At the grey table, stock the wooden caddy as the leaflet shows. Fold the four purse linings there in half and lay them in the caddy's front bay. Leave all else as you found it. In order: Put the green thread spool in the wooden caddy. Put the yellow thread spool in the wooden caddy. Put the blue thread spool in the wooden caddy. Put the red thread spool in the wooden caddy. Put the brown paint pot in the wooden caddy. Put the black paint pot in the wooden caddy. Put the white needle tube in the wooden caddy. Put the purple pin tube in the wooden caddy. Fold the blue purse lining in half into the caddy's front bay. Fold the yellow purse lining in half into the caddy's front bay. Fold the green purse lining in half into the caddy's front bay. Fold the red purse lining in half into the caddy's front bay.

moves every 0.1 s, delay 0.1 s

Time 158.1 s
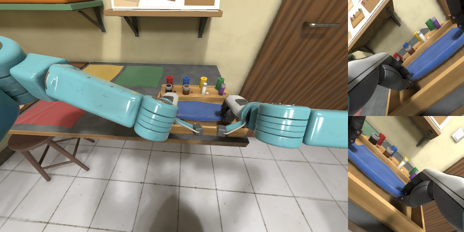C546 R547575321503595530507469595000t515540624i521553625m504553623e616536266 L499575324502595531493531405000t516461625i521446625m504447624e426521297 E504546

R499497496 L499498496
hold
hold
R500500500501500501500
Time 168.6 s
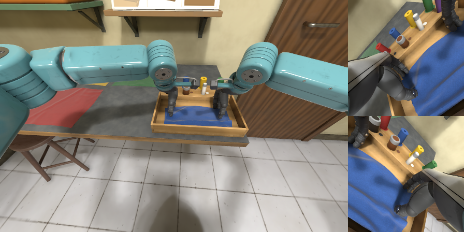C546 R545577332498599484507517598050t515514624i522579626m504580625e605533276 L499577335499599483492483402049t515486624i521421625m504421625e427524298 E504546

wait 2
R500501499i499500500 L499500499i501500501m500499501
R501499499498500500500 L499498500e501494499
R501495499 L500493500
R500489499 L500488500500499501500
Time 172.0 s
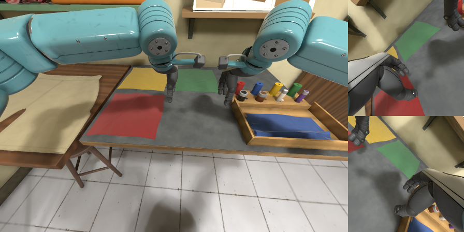C546 R545559332500600493507507600050t515514624i521579626m504580625e610525274 L499559335499600494493494400050t515486624i521421626m504420626e429515295 E504546

B504548500
B503540500
B503532500
B502524500
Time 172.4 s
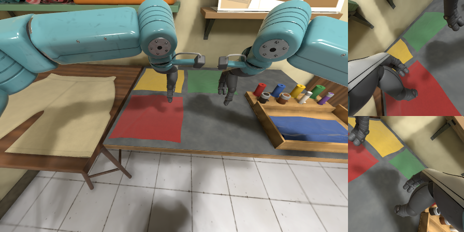C546 R545560332500600493507507600050t515514624i521579626m504580625e608525274 L499559335499600494493494400050t515486624i521421626m504420626e428515295 E504546

B501515500
hold
hold
hold
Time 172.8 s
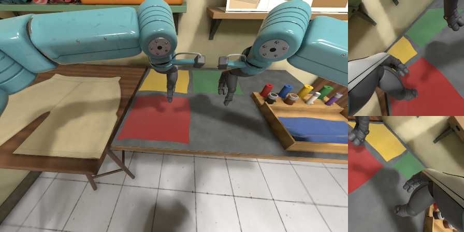C546 R545560332500600493507507600050t515514624i521579626m504580625e606525274 L499559335499600494493494400050t515486624i521421626m504420626e426515295 E504546

hold
hold
hold
R486501500501500500500t500497501i500503500m500502500 L486501501501500500500t500503500i500497500m500498500
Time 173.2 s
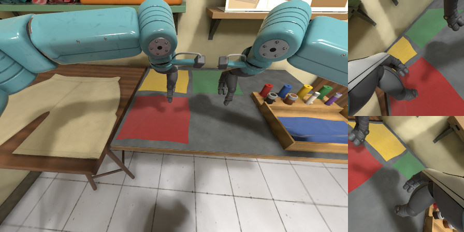C546 R545560332500600493507507600050t515514624i521579626m504580625e606525274 L498559335499600494493494400050t515486624i521421626m504420626e426515295 E504546

R470501501502500500500t500496501i500504500m500504500 L470501501502500500500t500504500i500496500m500496500
R458503501503500499500t500497500 L458504502503500499500
R455506501503500500500 L455506502503500499500
R457509501503500500500e467499517 L457509502502500500500e460507484
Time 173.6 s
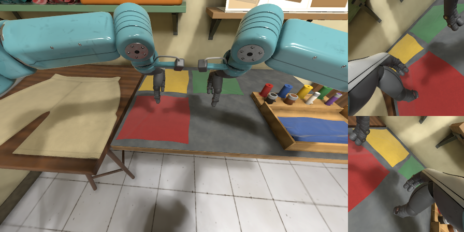C546 R532560332500600497507503600057t515511625i521583626m504583625e599525279 L486560336500600497493497400057t515489624i521417626m504417626e416516293 E504546

R460511502e469499514 L461511502502500500500
R465512501502500500500 L466513502
R470516501 L469517502
R475524501501500500500 L474524502501500500500
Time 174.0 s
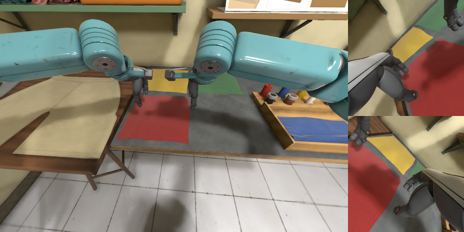C546 R516565333500600499507501600058t515511624i521583626m504583625e586525285 L470565337500600500493500400058t515489624i521417626m504416626e401520287 E504546

R479531501501500500500 L478530501
R486529501 L487529501
R494522501 L495522501
R499514500 L499515500
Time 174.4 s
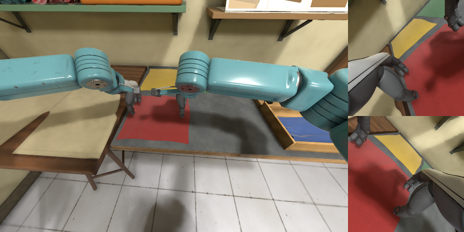C546 R509576333501600500507500600058t515511624i521583626m504584625e578531288 L463575337500600501493501400058t515489624i521417626m504416626e393527283 E504546

R500510499 L500510499
R500507500 L500508500
R501506500 L500506500
R501504500
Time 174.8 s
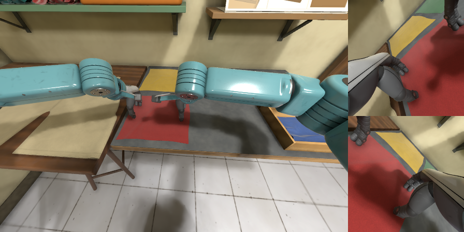C546 R509580333500600500507500600058t515511624i521583626m504584625e578534288 L462580337500600501493501400058t515489624i521417626m504416626e393529283 E504546

R500503500 L500502500
Lm500501500e502497501
L500502500
Ri501500500 Lt501500500
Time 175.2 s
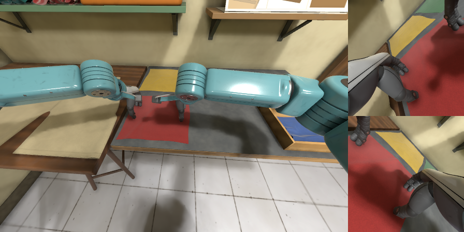C546 R509581334500600501507499600058t515511624i521583626m504583625e578534289 L462581338500600501493501400058t515490624i521417626m504416625e393529283 E504546

Rt500499500
Lm501501500
Rt500506500i500495500m500495500 Lt501494500i500505500m500506500
Rt500512500i500489500m500489500 Lt500488500i500511500m500511500
Ri500488500m500488500 Lt500488500i500512500m500512500
Rt500511500i500489500m500489500 Lt500489500i500506500m500512500
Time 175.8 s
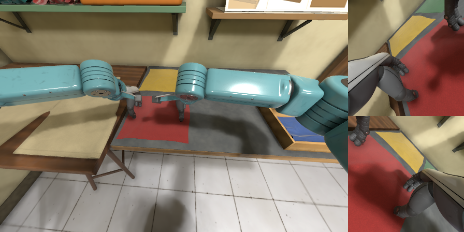C546 R509581334500600501507499600052t515513624i521579626m504580625e578534289 L462581338500600501493501400050t515486624i521422626m504420626e393529283 E504546

Rt500509500i500493500m500495500 Lt500497500i500505500m500506500
Rt500504500m500497500 Lt500496500m500504500
Rt500505500 Lt500495500
Rt501506499i500493499m500498500 Lt500494500
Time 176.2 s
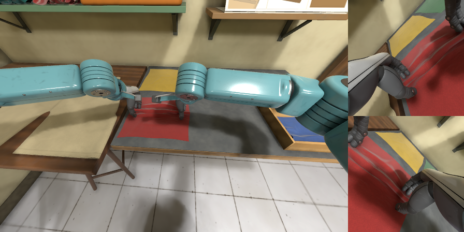C546 R509581334500600501507499600035t515520625i521572626m504569625e578534289 L462581337500600501493501400036t515481625i521430626m504429626e393529283 E504546

Rt502516497i499487497m500495499 Lt501493499i500505499m500503499
Rt502522495i499485496m500493498 Lt502484496i500511497m500506498
Rt501516496i499491497 Lt502479495i500513497m500507498
Rt500505499i500498500m500497500 Lt501486497i500507498
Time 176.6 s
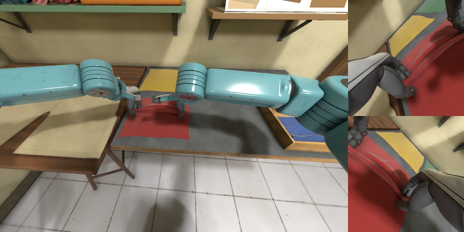C545 R509581333500600500507500600015t516532623i521559623m504564624e578534289 L462581337500600500493500400026t515476624i521437624m504433625e393529283 E504546

Rt500496502i500502502 Lt500497500i500501500m500502500
Rt500494502i501503502 Lt499504502m500501501
Lt499506502i500498502
Rt499496501i500501501m500499501 Lm500501501
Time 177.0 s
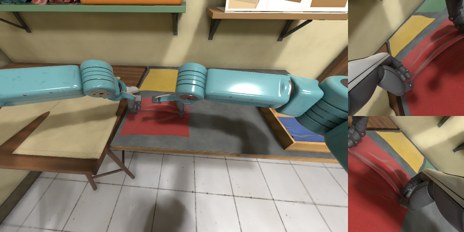C546 R509581334500600501507499600009t516535623i521558624m504562624e578534288 L462581337500600501493501400009t516464622i521443623m504437624e393529283 E504546

Ri500502501 Lt500503501
Rt499497501
Lm500501500
Rt500499500i500501500m500499500 Li500501500m500502500
R500502499t500503499i500498499m500497499 L500501500t500496499i500503499m500503499
R500501499t500506499i500496499 L500500500t501492498i500506498m500504499
R500499499t501508498i500495499m500496499 L500499500t501492498m500504499
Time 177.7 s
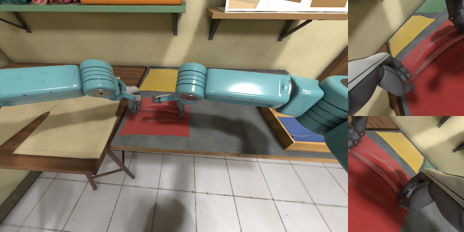C546 R509581334500600501507499600012t516533623i521558624m504561625e578534288 L462581337500600501493501400012t515468624i521443624m504439625e393529283 E504546

L500498500
Rt500503500m500498500 L500498500t500499500
Rt500499501i500500501 Lt500502501i500499501
Rt499497502i500501501 Lt499503501i500498501m500499501
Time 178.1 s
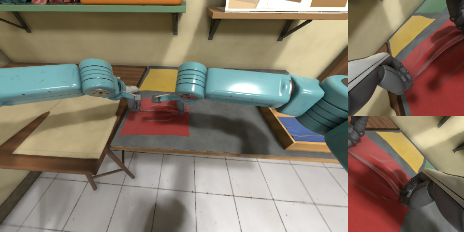C546 R509581333500600500507500600001t516539622i521554624m504557624e578534288 L462581337500600500493501400002t516461622i521447623m504443624e393529283 E504546

Lt499504501i500498501
Rt500498501m500500501 Lt499505502i500493502m500496501
Rt500499500m500499501
Rt500499500 Lt500502501
hold
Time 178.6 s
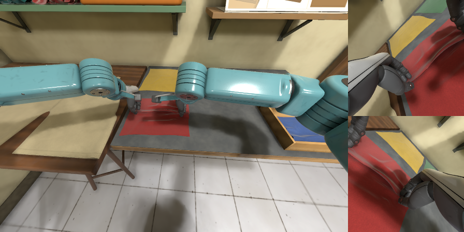C546 R509581333500600500507500600004t515536624i521555625m504557625e578534288 L462580337500600501493501400013t515467624i521440625m504439625e393529283 E504546

R500498500t500498500i500501501m500501500 L500498500t500504500i500495500m500495500
R500495500t500494500i500507501m500506500e501494500 L500496500t500508500i500491500m500492500
R500494502t500490501i500512501m500512501 L500495502t500508500m500493500
R501497505t500490501i500513500m500512500 L500496504
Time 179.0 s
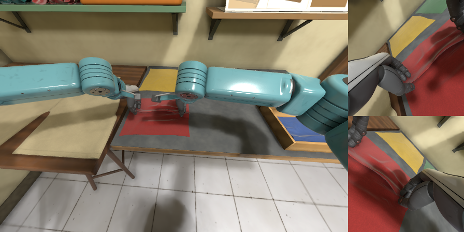C546 R509580333500600500507500600009t515534624i521557625m504558625e578533288 L462580337500600501493501400022t515471625i521435626m504434625e393528282 E504546

R501500506 L501499506
R500502506t500497500 L501502506
R500504505i500501500 L500505505
R500506503 L500507503
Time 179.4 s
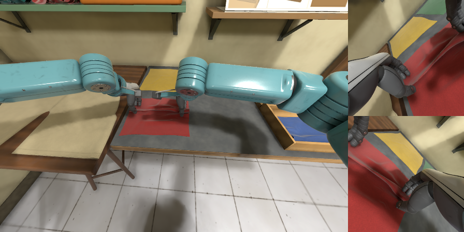C546 R509579335500600500507500600030t515524625i521570625m504569625e578532288 L462579339500600501493501400031t515476624i521430626m504431625e394528283 E504546

R500506501 L500506501
L500503500
hold
hold
